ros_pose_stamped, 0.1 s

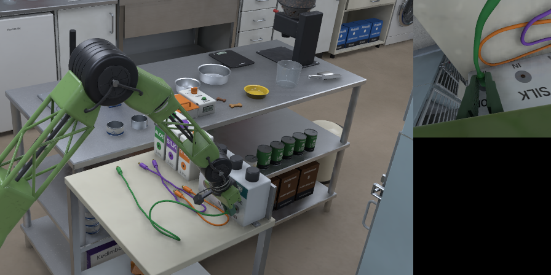R 908 -222 45, 41 -7 -91, 18 98 0, 14. Base. Camera -179 -986 1053, 67 55 -49, 67 -74 9
pose: {position: {x: 0.9080, y: -0.2218, z: 0.0452}, orientation: {x: 0.086, y: 0.974, z: -0.017, w: 0.210}}
gripper: {position: 0.0137}
base: {forward: 0.0000, left: 0.0000, turn_left: 0.000}

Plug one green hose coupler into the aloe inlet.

pose: {position: {x: 0.9226, y: -0.2239, z: 0.0451}, orientation: {x: 0.086, y: 0.971, z: -0.019, w: 0.223}}
gripper: {position: 0.0004}
base: {forward: 0.0001, left: 0.0002, turn_left: 0.000}
